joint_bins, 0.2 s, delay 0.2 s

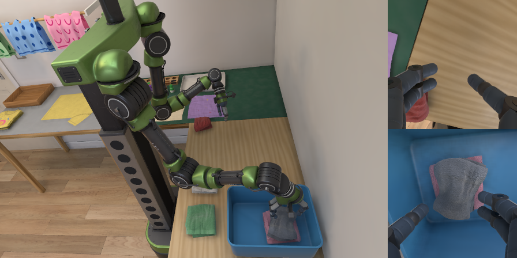R joints 19 16 98 13 -76 162, 592 -376 135, 0 0 -100, -100 0 0, 68, tips 0 -42 145, 12 43 147, -12 42 147. L joints 24 -17 129 47 -108 103, 350 243 111, 2 -7 -100, 33 -94 7, 42, tips 0 30 145, 12 -29 147, -12 -29 147. Torso joints 662. Base. Camera 446 -897 1062, -18 73 -66, 98 9 -17

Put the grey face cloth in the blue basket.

126 127 124 127 133 129 108 128 130 128 128 126 128 128 126 128 128 128 128 128 128 128 86 128 128 128 128 128 128 128 128 128 128 128 128 128
